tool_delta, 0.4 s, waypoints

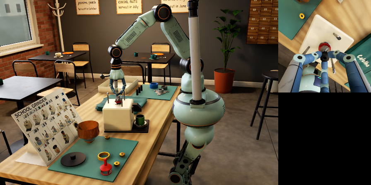R -147 508 1476, 0 100 -1, 6 0 100, 18, tips 0 -17 146, 15 9 145, -15 8 146. Base. Camera 738, -1 33 94, 100 3 0

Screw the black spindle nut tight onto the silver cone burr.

R500500500500500606485t500512494i487493493m514490491
